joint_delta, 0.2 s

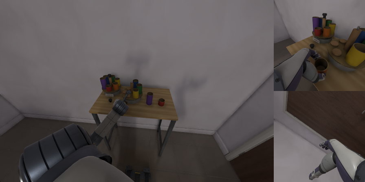R joints 28 36 -13 143 -7 -76 131, 536 -244 412, 88 47 11, 46 -88 5, 96, tips 15 -12 123, 21 106 124, 4 106 125, -13 107 122, -28 104 102. L joints -9 25 14 128 -12 -91 101, 445 472 58, 60 5 -80, 9 -100 0, 45, tips 15 -16 124, 24 -76 125, 6 -76 125, -10 -40 62, -21 -40 55. Torso joints 702. Head 41 37. Camera 116 57 588, 61 52 -60, 65 -76 0

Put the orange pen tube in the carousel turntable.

R500500499499499500500500 L545529512522535437471486t501486498i499507499m500507498r500500497l500500498
